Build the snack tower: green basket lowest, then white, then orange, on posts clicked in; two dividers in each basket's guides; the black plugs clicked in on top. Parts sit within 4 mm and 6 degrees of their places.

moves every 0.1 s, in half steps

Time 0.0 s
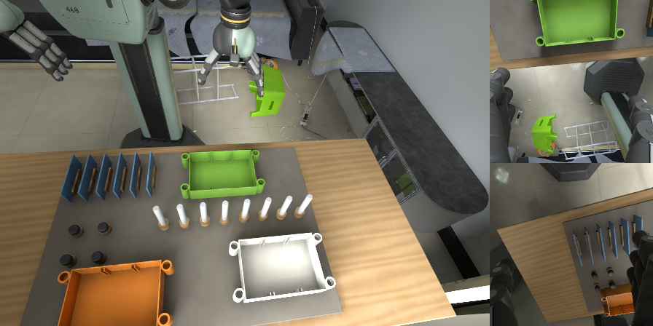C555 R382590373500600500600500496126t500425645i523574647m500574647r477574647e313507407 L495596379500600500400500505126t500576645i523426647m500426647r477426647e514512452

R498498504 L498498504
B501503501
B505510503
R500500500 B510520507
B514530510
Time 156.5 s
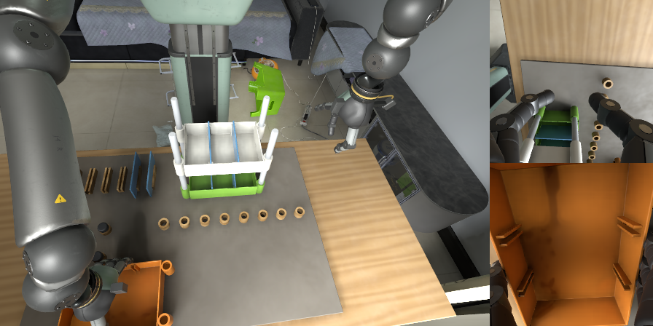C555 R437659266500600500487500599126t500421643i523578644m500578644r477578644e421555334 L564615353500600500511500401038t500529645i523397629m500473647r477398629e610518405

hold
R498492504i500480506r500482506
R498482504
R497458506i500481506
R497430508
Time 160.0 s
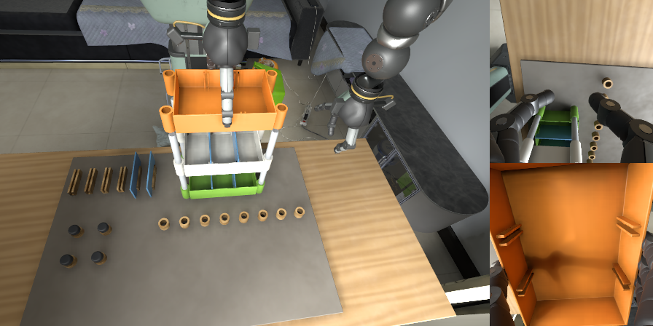C555 R492583354500600500487500599126t500421643i523576645m500576645r477576645e421488346 L564615353500600500511500401038t500529645i523397629m500473647r477398629e610518405

hold
hold
R498498500
hold
hold
hold
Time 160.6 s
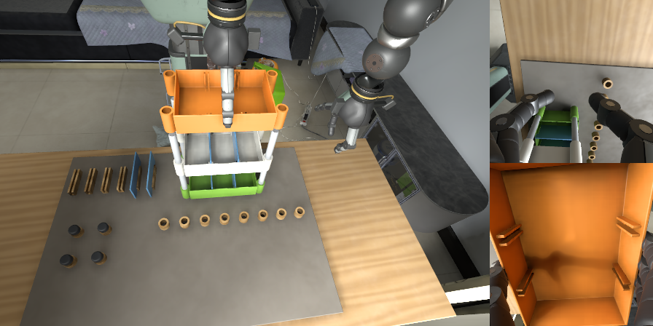C555 R492584353500600500487500599126t500421643i523576645m500576645r477576645e421488346 L565615353500600500511500401038t500529645i523397629m500473647r477398629e610518405

R498506502
R498516504
R498518504
R498514502
R498512502
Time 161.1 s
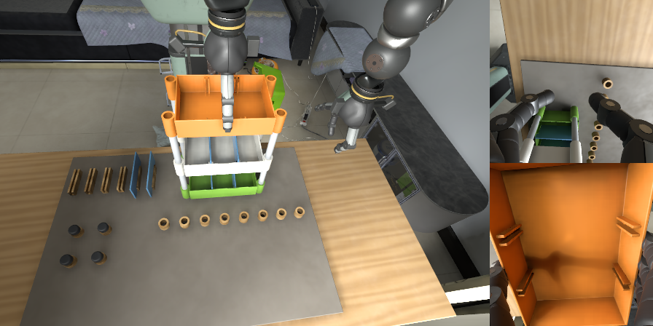C555 R492587354500600500487500599126t500421643i523576645m500576645r477576645e422491344 L565615353500600500511500401038t500529645i523397629m500473647r477398629e610518405

R498510502
R498510502
R498508502
R498504502
hold
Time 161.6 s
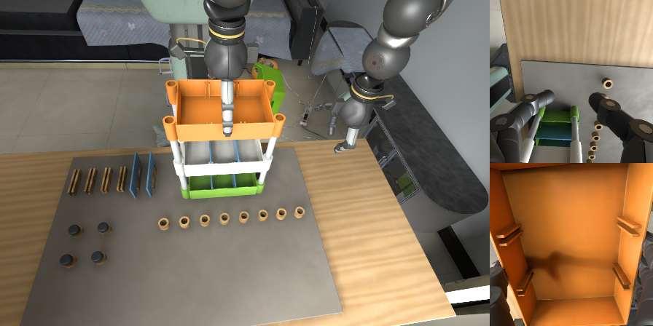C555 R492590354500600500487500599126t500421643i523576645m500576645r477576645e423492344 L565615353500600500511500401038t500529645i523397629m500473647r477398629e610518405

hold
hold
R496506502
R496514502
R498514502
R498508502
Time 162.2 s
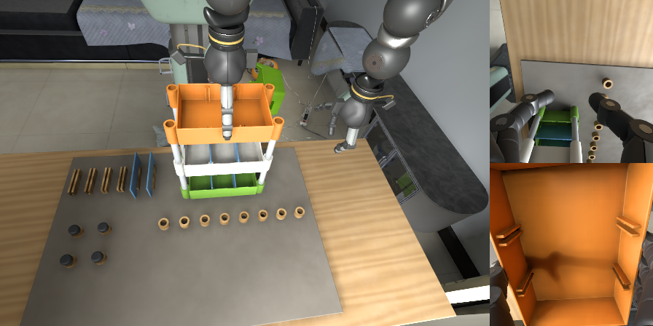C555 R492593354500600500487500599126t500421643i523576645m500576645r477576645e423494343 L565615353500600500511500401038t500529645i523397629m500473647r477398629e610518405

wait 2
Rm500486505r500482506
hold
R498504502t500522507i500486505m500489504r500487505
R498502502t500507503i500495502m500496502r500496502
R498498502t500499500i500501500m500501500r500501500
hold
Ri500501499m500500499r500500499
R498496502t500501500m500500499r500500499
Rt500499499i500502498m500503498r500502498
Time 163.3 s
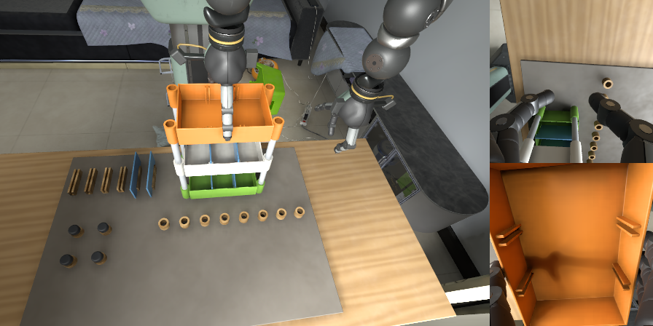C555 R492593354500600500487500599126t500418641i523579644m500578644r477578644e423494343 L565615353500600500511500401038t500529645i523397629m500473647r477398629e610518405

R498490502t500494496i500507495m500508495r500508495
R498482502t500489492i500511492m500512492r500512492
R496470502500504500500t500492495i500509495m500509494r500509494
R494460503500510500500t500496497i500504497m500505497r500505497e493476513
R490460503500522500500i500500501m500501500r500501500
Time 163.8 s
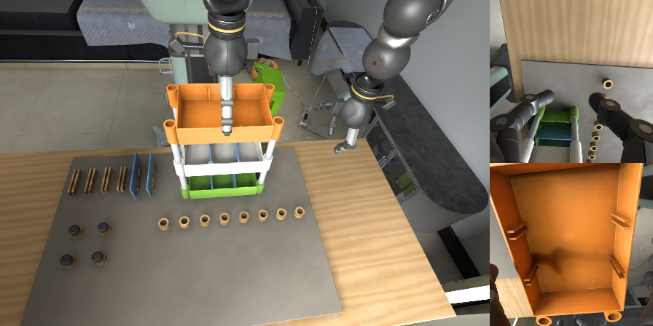C555 R492588353500600500489500599126t500410636i523589637m500589637r477589637e421490345 L565615353500600500511500401038t500529645i523397629m500473647r477398629e610518405

R484466502500532500500m500499501r500498501
R476476500500536500500t500501501i500499501m500498502
R470486497500536500500e473486507
R472500499500534500500r500500501e481482512
R480512502500530500500e490496503
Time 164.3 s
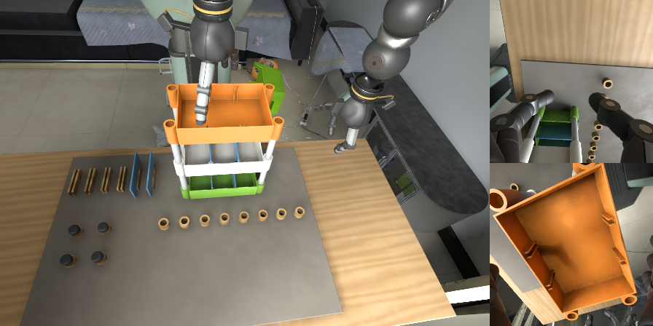C555 R486582353500600500523500597126t500411636i523587638m500588638r477587638e415486347 L564615353500600500511500401038t500529645i523397629m500473647r477398629e610518405

R490512503500518500500
hold
hold
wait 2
Rt500502501i500498501m500498501r500498501
Rt500506504i500494504m500493504r500494504
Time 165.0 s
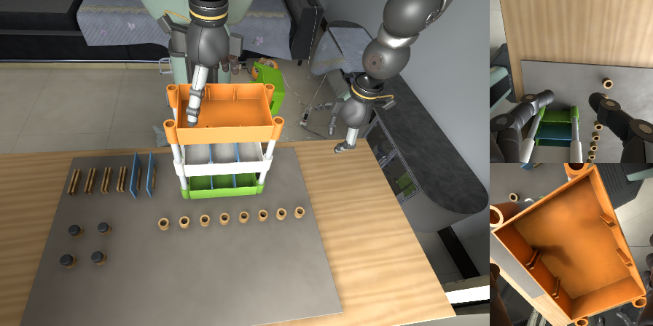C555 R485584353500600500530500595126t500411637i523587639m500587639r477587639e414487346 L564615353500600500511500401038t500529645i523397629m500473647r477398629e610518405

Rt500511507i500490507m500489507r500489507
Rt500512507i500489507m500488507r500488507
Ri500491505
hold
Rt500503502
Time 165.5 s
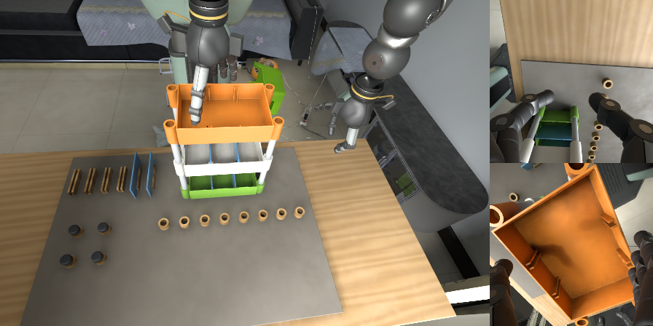C555 R485584353500600500530500595126t500423644i523575646m500575646r477575646e414487346 L565615353500600500511500401038t500529645i523397629m500473647r477398629e610518405

hold
R494498501t500503501i500497501m500497501r500497501
R477488492t500506500i500494500m500494500r500494500
R454482481t500509500i500491500m500491500r500491500
R427490469t500511500i500490500m500490500r500490500
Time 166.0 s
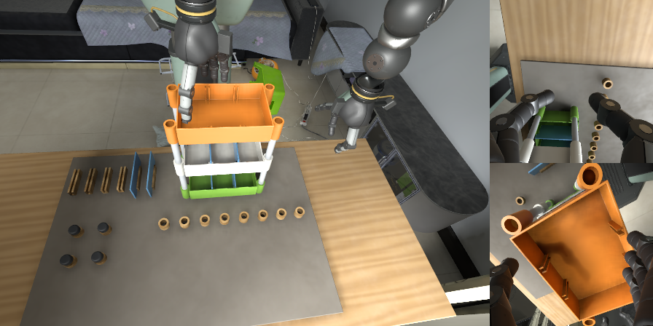C555 R479581350500600500530500595118t500431645i523566647m500567647r477567647e409486347 L565615353500600500511500401038t500529645i523397629m500473647r477398629e610518405

R407500463500502500500t500510500i500490500m500490500r500489500
R403506466500510500500t500508500i500489500m500489500r500489500e411512509
R406510475502520500500t500507500i500489500m500488500r500489500e412514514
R409510489504530498500t500506500i500488500m500488500r500489500e412520518
R409510503504536498500t500506499i500489500m500489500r500489500e409524523
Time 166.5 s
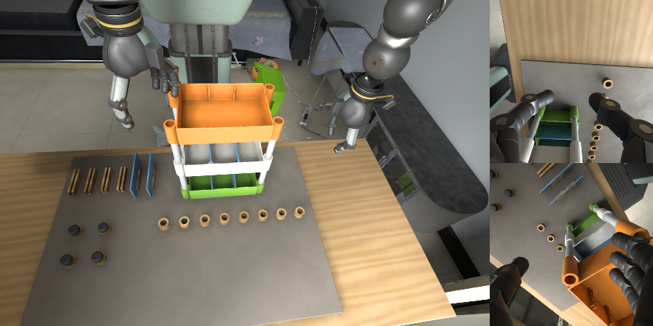C555 R456583342501600502543498590093t500441646i523552647m500552647r477552647e383490350 L564615353500600500511500401038t500529645i523397629m500473647r477398629e610518405

R410512517502538498500t500507499i500488500m500489500r500488500e411526530
R413518526502538498500t500508499i500488500m500489500r500488500e418518538
R427536525502536498500t500509500i500488500m500488500r500488500e439518532
R442558522504536498500t500510500i500488500m500488500r500488500e450532517
R456576518504538498500t500511500i500488500m500488500r500488500e460554500
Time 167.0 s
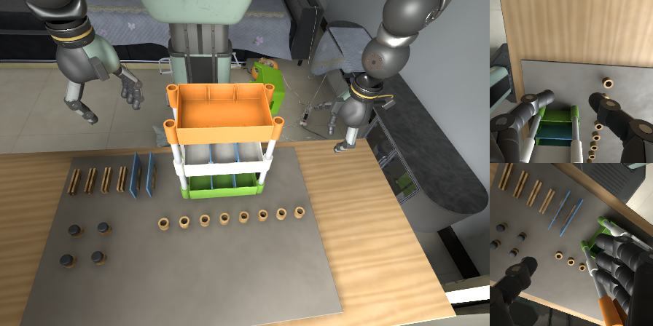C555 R434594348505600504574494567063t500453645i523533647m500533647r477533647e362497358 L564615353500600500511500401038t500529645i523397629m500473647r477398629e610518405

R469582513502538498500t500511500i500488500m500488500r500488500e469568489
R477586510502536498500t500510500i500488500m500488500r500488500e479566484
R481588508500536496500t500511500i500495500m500493500r500495500e483558488
R485588507500536496500t500511500i500495500m500495500r500495500e487560489
R489590507500538496500t500512500i500496500m500496500r500496500
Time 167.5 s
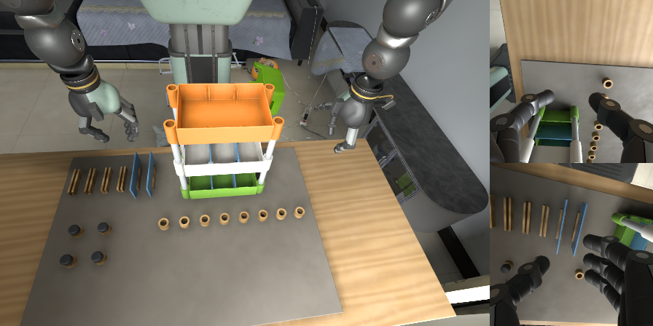C555 R429619350509600504593490537036t500468645i523521647m500521647r477521647e356514355 L564615353500600500511500401038t500529645i523397629m500473647r477398629e610518405

R491588505500538496500t500512500
R491588505500534496500t500503500i500499500m500499500r500499500e486580497
R494592503500526498500t500507498i500495499m500495499r500495499e488586497
R496590504498518498500t500502500i500499500m500499500r500499500
R498572502498510498500t500505500
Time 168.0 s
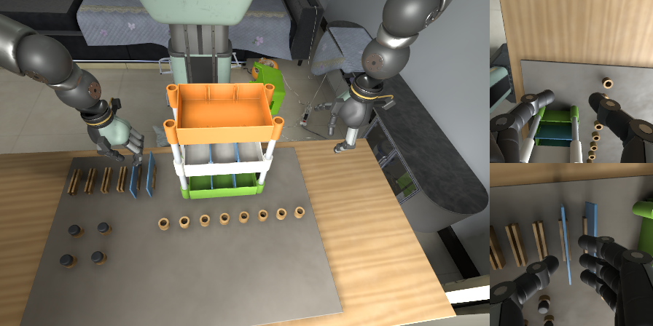C555 R428643350512599502599488512023t500477644i523517646m500517646r477517646e354535353 L564615353500600500511500401038t500529645i523397629m500473647r477398629e610518405

R498546502
R500524502t500506498i500498499m500498499r500497499
Rt500502500i500501500m500501500r500501500
hold
hold
hold
